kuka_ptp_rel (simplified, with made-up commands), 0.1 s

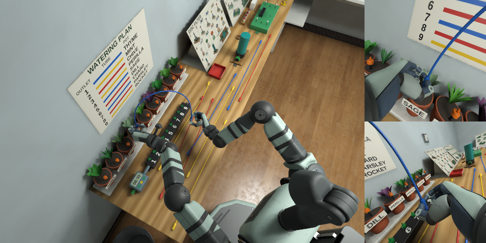R joints 117 11 36 107 59 64 98, 630 -152 115, 85 44 -30, 47 -88 6, 3, tips 15 27 91, 16 46 92, 5 38 53, -8 36 47. L joints 108 2 45 61 35 37 59, 774 76 159, 82 -46 -33, -49 -87 -3, 1, tips 15 -32 90, 16 -51 91, 5 -38 53, -8 -37 47. Torso joints 638. Base. Camera 242 293 1151, 34 -34 -88, -72 -70 -1

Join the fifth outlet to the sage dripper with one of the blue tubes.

R: GRIP(0.0)
L: PTP_REL {A1 -0.35, A2 -0.20, A3 -0.06, A4 -0.28, A5 -0.10, A6 0.12, A7 0.01}
L: GRIP(0.0)
